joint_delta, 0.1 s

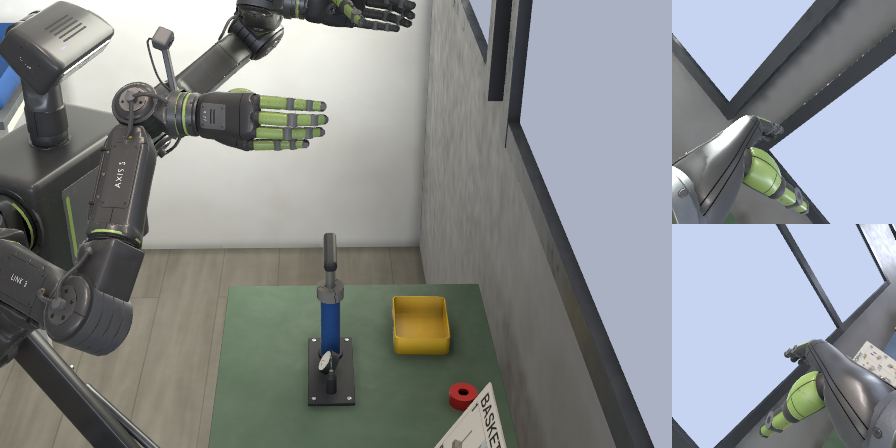R joints 95 23 -45 117 27 -91 123, 493 -20 560, 65 74 -18, 75 -59 28, 96, tips 15 -12 123, 21 106 124, 4 106 125, -13 107 122, -28 104 102. L joints -40 114 91 116 55 -85 147, 482 319 583, 93 -34 -13, -34 -94 5, 96, tips 15 12 123, 21 -106 124, 4 -106 125, -13 -107 122, -28 -104 102. Torso joints 349. Base. Camera 1056 -1135 1128, -35 78 -52, 91 41 0

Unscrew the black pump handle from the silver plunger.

R503499499497501500500500 L501500500497501501498500 T493 B500500500
